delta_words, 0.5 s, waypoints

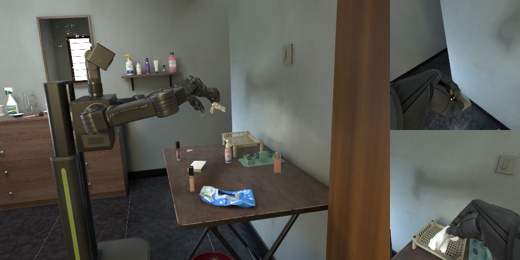R 86 198 1511, 15 78 60, 94 -30 15, 0, tips 14 33 106, 14 45 106, 5 36 58, -8 35 51, -18 34 46. L 29 315 1959, 43 83 -36, -35 -22 -91, 14, tips 12 -24 104, 20 -51 105, 6 -51 105, -9 -36 47, -18 -35 43. Base. Camera 1252, -1 22 98, 100 6 0

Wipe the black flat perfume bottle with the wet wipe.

R left 17 down 1 near 39 tipaway 2 cw 1 tipright 17t499508497i501493498m500500500r500500500l500500500 L right 33 down 8 near 134 tipnear 17 cw 9 tipright 9 close 14t501482494i498508497m499510495r500501500l501501501 B500500500
